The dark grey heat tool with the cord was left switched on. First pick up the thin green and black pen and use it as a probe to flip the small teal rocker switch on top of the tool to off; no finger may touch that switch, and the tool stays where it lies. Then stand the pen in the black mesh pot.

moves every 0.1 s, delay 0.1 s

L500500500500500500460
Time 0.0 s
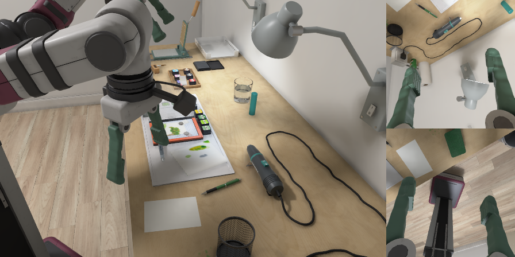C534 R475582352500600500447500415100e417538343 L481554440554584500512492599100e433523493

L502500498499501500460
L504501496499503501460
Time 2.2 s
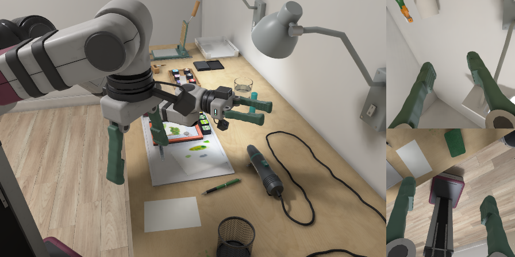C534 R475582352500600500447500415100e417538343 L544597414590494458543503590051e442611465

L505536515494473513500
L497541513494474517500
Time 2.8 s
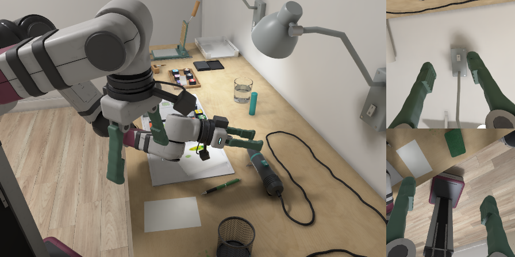C534 R475582352500600500447500415100e417538343 L539625421595530512482517597051e435621441

L459543494499484527500
L458536492499487525500
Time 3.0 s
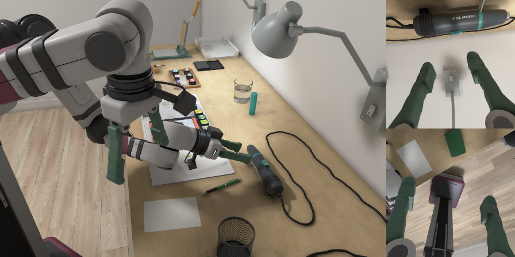C534 R475582352500600500447500415100e417538343 L531636420584549524467512594051e433622434

L463528492500490521500
L473518494500493515500
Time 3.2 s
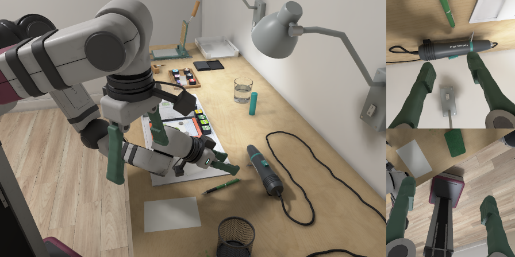C534 R475582352500600500447500415100e417538343 L522643418572563530458505590051e430622429

L484510497500496509500
L493504499
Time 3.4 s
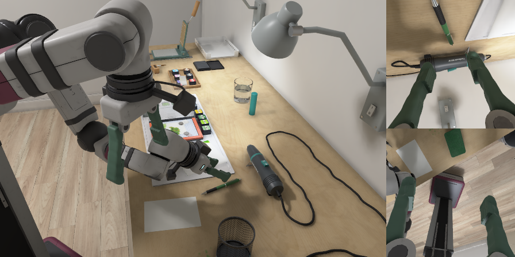C534 R475582352500600500447500415100e417538343 L517647416564569533454501589051e429622425

hold
L500499501500500501500
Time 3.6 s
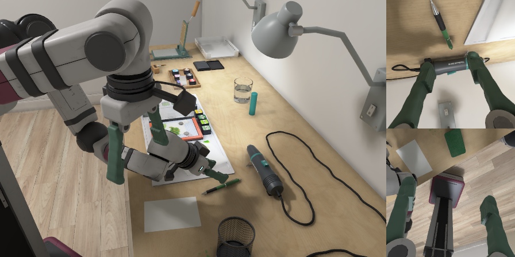C534 R475582352500600500447500415100e417538343 L516647416563570533453500588051e429622424

hold
hold
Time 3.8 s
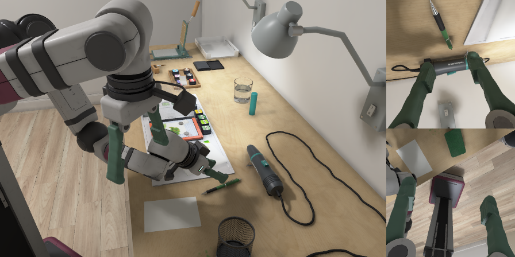C534 R475582352500600500447500415100e417538343 L516647417562571533453500588051e429622425

L502505501500500500480
L503512502
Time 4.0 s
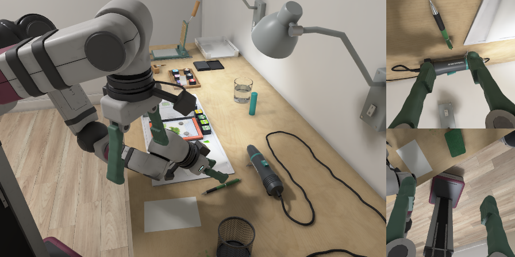C534 R475582352500600500447500415100e417538343 L516647417562571533453500588051e429622425

L504518503
L505522503
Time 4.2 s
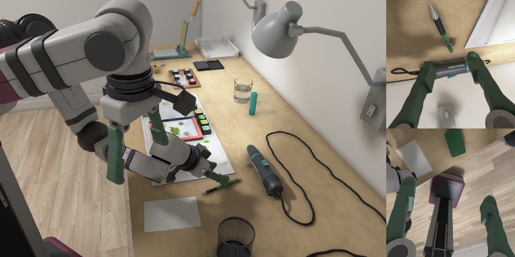C534 R475582352500600500447500415100e417538343 L517651417562571533453500588051e430622425

L504523502499501499500
L503520501
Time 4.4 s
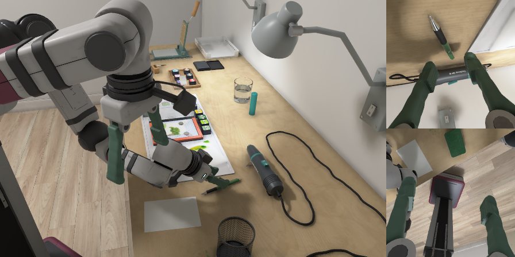C534 R475582352500600500447500415100e417538343 L518656418562571533453500588039e430622425

L501514501
L500508500
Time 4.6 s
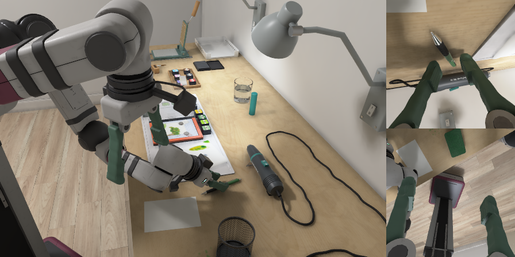C534 R475582352500600500447500415100e417538343 L518660418563570533454500589031e430622426

L500505500
L500504500
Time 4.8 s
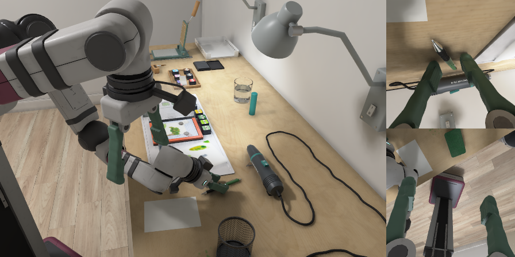C534 R475582352500600500447500415100e417538343 L518661418563570532454501589031e430622426

L500504500
L500504500
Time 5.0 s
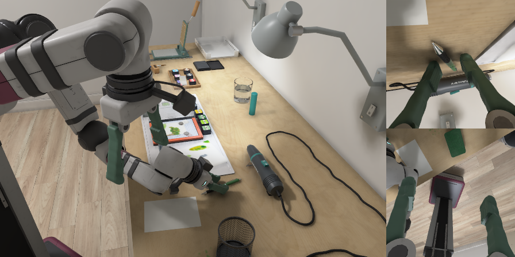C534 R475581352500600500447500415100e417538343 L518662418563570533454501589031e430622426

L500505500
hold
hold
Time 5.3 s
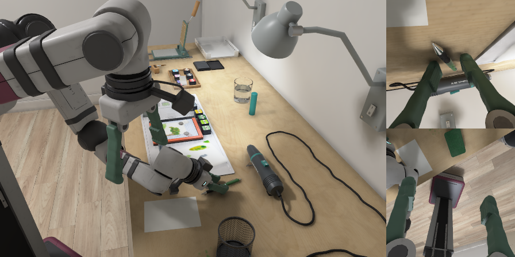C534 R475581352500600500447500415100e417538343 L518662418564570533454500589031e430622426

L500504500499500501469
hold
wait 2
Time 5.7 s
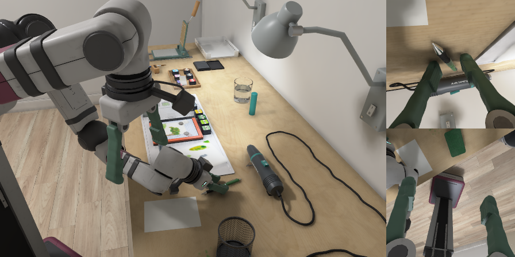C534 R475582352500600500447500415100e417538343 L518662418563570533454500589031e430622426

hold
hold
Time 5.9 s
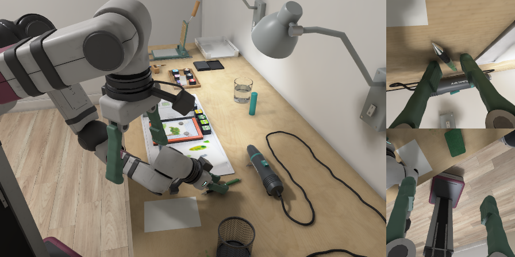C534 R475581352500600500447500415100e417538343 L518662418563570533454500589030e430622426

hold
hold
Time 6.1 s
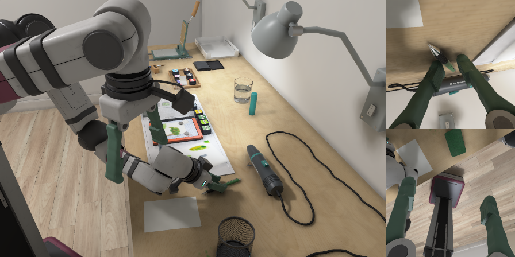C534 R475581352500600500447500415100e417538343 L518662419563570533453500589017e430622426

hold
hold
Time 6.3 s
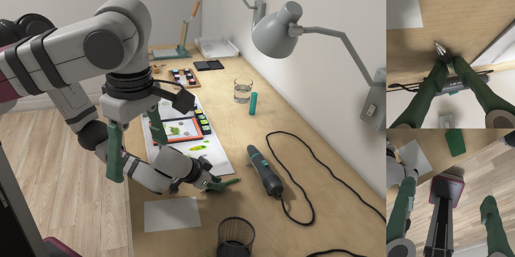C534 R475581352500600500447500415100e417538343 L518662419563570533454500589008e430622426

hold
hold
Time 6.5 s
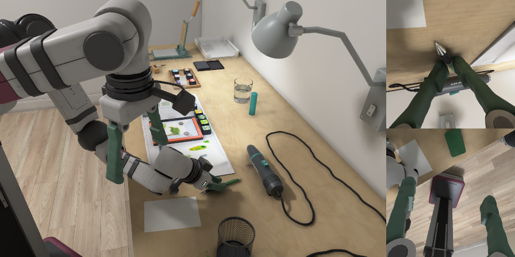C534 R475581352500600500447500415100e417538343 L518662418563570533454500589008e430622426

hold
hold
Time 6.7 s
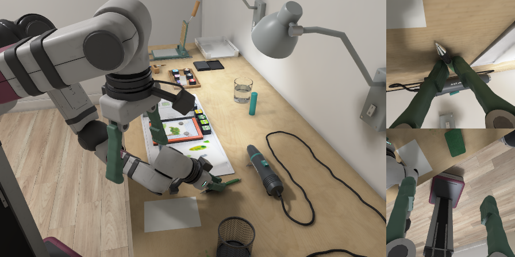C534 R475581352500600500447500415100e417538343 L518662418563570533454500589008e430622426

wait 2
L502494500497498499500
L504484501493494498500
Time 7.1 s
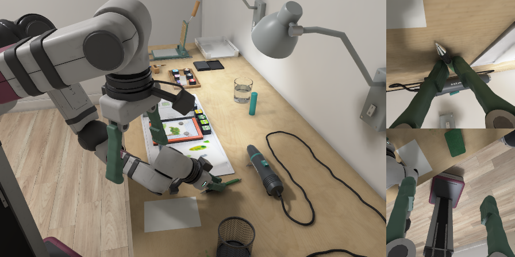C534 R475581352500600500447500415100e417538343 L518662418563571532453501588008e430622426

L509475505486487495500
L513470508479481492500
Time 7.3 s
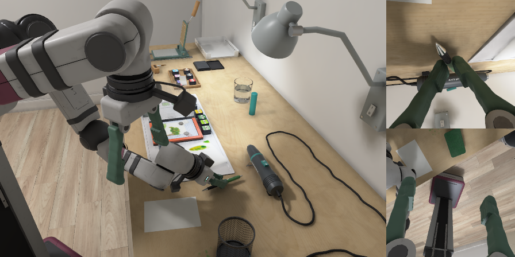C534 R475582352500600500447500415100e417538343 L520658418563571531448509585008e430622427

L514472509476479491500
L514476510476478491500
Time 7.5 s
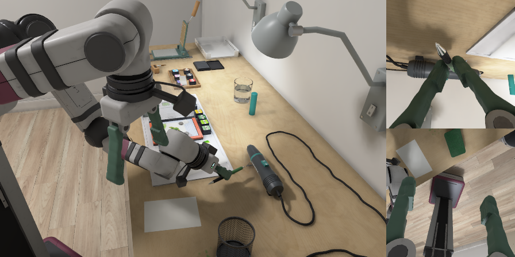C534 R475582352500600500447500415100e417538343 L523651420563572528437527573008e433621429

L514479509475477492500
L515480508475478492500
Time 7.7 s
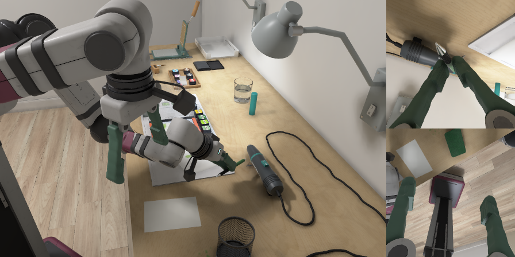C534 R475582352500600500447500415100e417538344 L526646423563573525428543554008e437620432

R500500499 L515481507475478492500
L514481506475478492500
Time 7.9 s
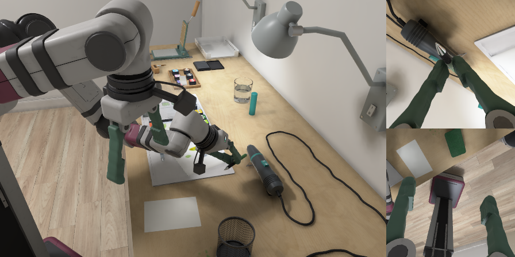C534 R475582352500600500447500415100e417538344 L529642424564574522424556532008e440618435

L513482506474478493500
L513483506474478494500
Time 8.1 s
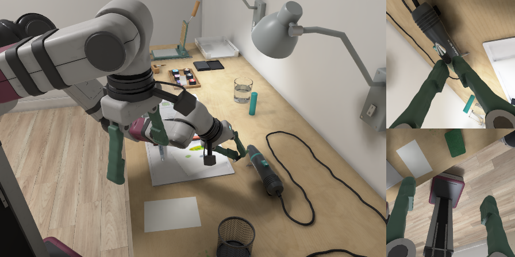C534 R475582352500600500447500415100e417537344 L533638426564574518424564507008e443616437

L513483506474478494500
L513484506474478494500
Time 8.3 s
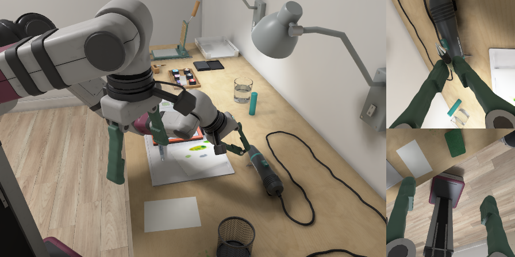C534 R475582352500600500447500415100e417537344 L535634427565575514428566481008e446613440

L513486505473478495500
L513486505473478496500
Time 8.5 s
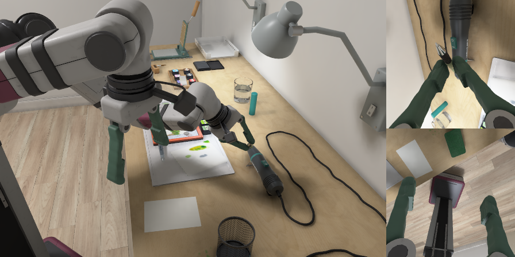C534 R475582352500600500447500415100e417537344 L538631428566574510436563456008e448611443

L512488505473478496500
L512490504473479497500
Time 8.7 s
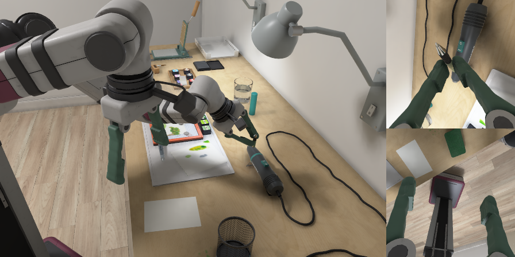C534 R475582352500600500447500415100e417537344 L541628429567574506447553434008e451609446

L511492503473479498500
L511494503472479498500
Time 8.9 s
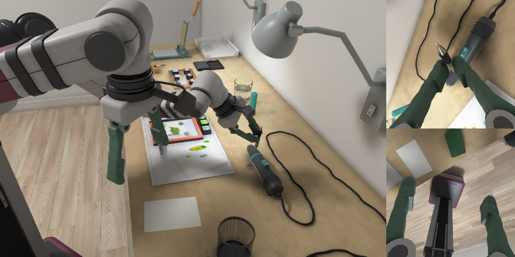C534 R475582352500600500447500415100e417537344 L544626430568574501460538417008e452607448

L511497503472479498500
L510500503472479499500
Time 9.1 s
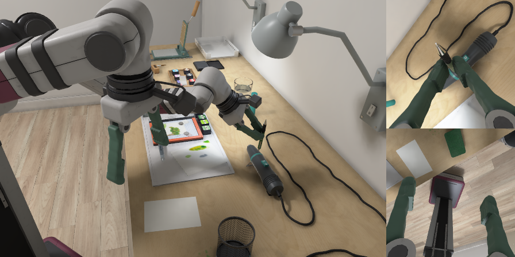C534 R475582352500600500447500415100e417537344 L547625431569573497475519405008e454605450

L509504502474481500500
L507507502477484500500
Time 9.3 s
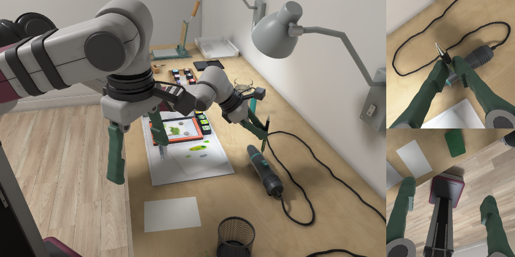C534 R475582352500600500447500415100e417537344 L549625431570571493491499400008e454604452

L505508501483488500500
L503508501490493500500
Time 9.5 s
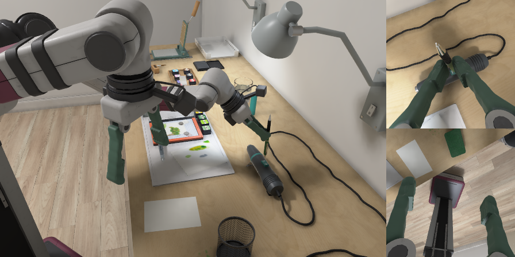C534 R475582352500600500447500415100e417537343 L550627432571570489502483402008e454604453

L501505500495497500500
hold
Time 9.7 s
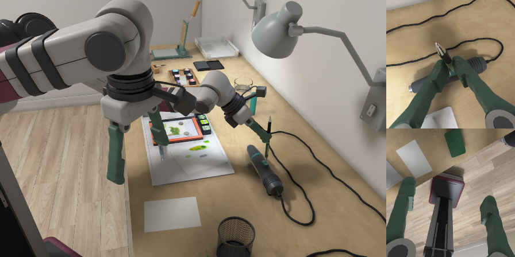C534 R475582352500600500447500415100e417537344 L551629432571569488506477403008e454604453

hold
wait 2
L500501498
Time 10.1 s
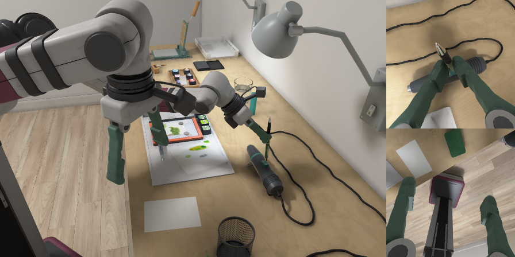C534 R475582352500600500447500415100e417537344 L551629432571569488506476403008e454604453

L500502497
L501504497
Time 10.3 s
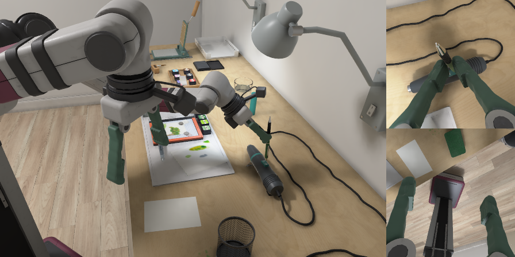C534 R475582352500600500447500415100e417537344 L551629432571569487506476403008e454604453

L501504498
L500504498
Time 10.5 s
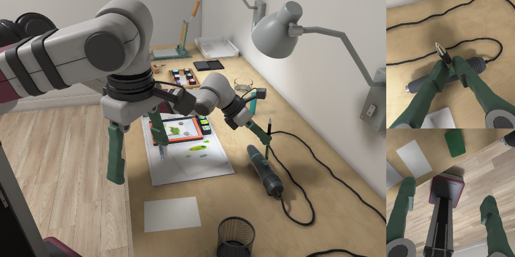C534 R475582352500600500447500415100e417537344 L551630431571569487506476403008e454604452

L499504499
L499503499
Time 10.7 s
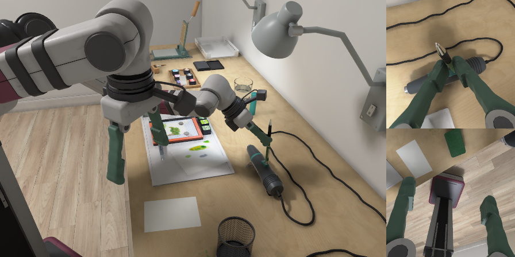C534 R475582352500600500447500415100e417537344 L551631431571569487506476403008e454605452

L499503500
L500505499
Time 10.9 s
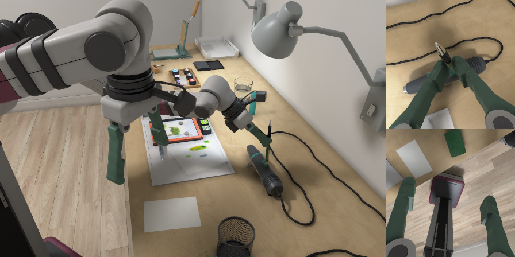C534 R475582352500600500447500415100e417537344 L551631430571569488506476403008e453605451

L500506499
L500507499
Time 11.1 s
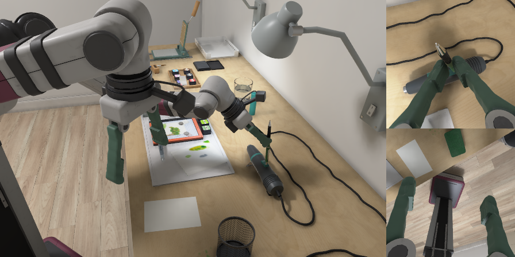C534 R475581352500600500447500415100e417537344 L551631430572569488506476403008e453605451

L501506500
hold
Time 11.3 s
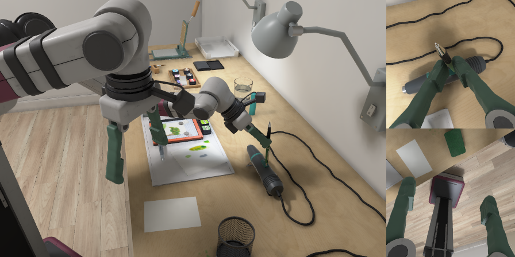C534 R475581352500600500447500415100e417537344 L551632430572569488506476403008e453605451

hold
hold
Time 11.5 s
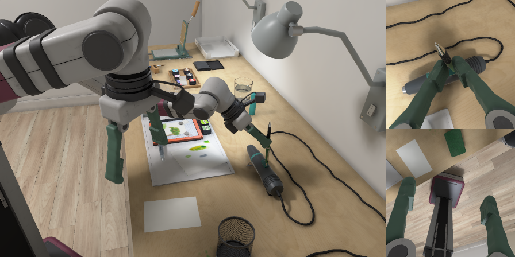C534 R475581352500600500447500415100e417537344 L551632430572568487506476403008e453605451

L500502501
L500496500
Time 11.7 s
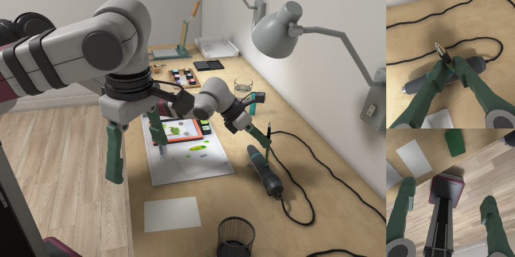C534 R475581352500600500447500415100e417537344 L551632430572568487506476403008e453605451

L500485494501503502500
L498475483502507502500
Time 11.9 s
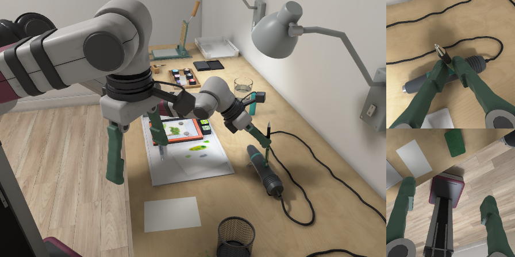C534 R475582352500600500447500415100e417538343 L551632430571569487506476403008e453605451

L493474468504512504500
L489476456505516505500
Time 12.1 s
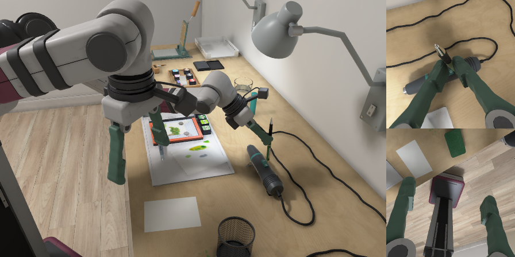C534 R476582352500600500447500415100e417538343 L551627427569571485502478403008e455603451

L487481449506520505500
L487487448506522505500
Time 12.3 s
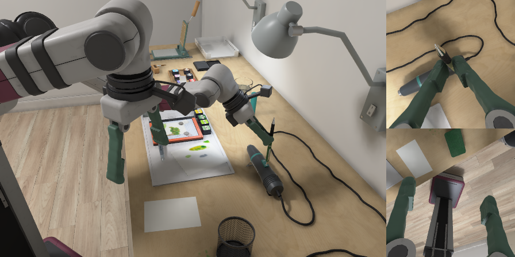C534 R475581352500600500447500415100e417538344 L548621417565574480491481402008e458601446

L485491448505523504500
L482493448504523503500
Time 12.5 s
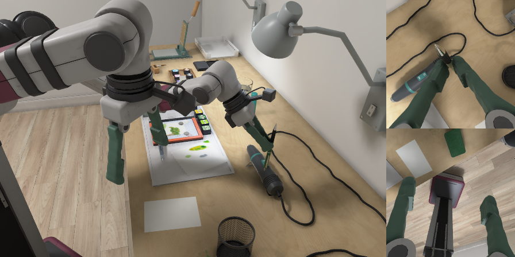C534 R475582352500600500447500415100e417538344 L545618406558577473475486404008e460599439

L479494449504524502500
L477496449505525501500
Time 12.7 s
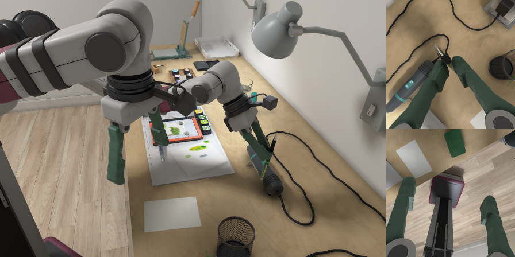C534 R475582352500600500447500415100e417537344 L542617394551579466459488410008e461597433

L476498449504526500500
L475500451504526500500
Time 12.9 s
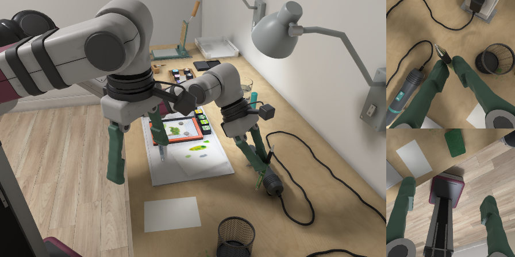C534 R475582352500600500447500415100e417537344 L536616383543581460442491419008e461596427

L475503456503525499500
L476505462502523498500
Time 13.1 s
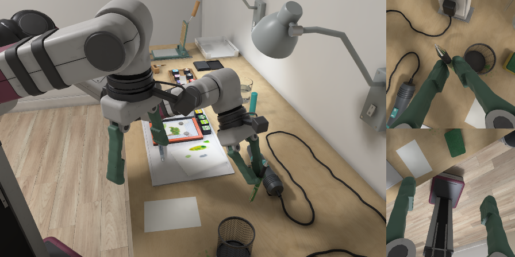C534 R475582352500600500447500415100e417537344 L531616372535582455427493432008e460594420

L482506474501516499500
L489505485501509499500
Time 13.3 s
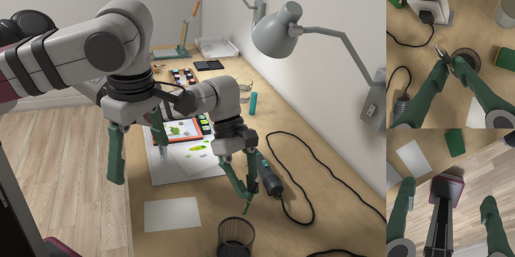C534 R475582352500600500447500415100e417537344 L526617363527583451416496446008e459593416

L495504494501504500500
L499501499500501500500
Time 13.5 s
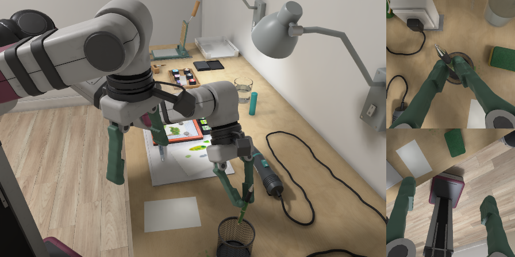C534 R475582352500600500447500415100e417537344 L523618360524583450412497452008e458593414

hold
L500500501
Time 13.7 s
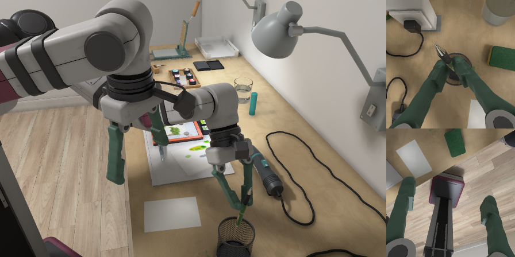C534 R475582352500600500447500415100e417537344 L523619359523583450412497453008e458593413

L500501500
L500508500
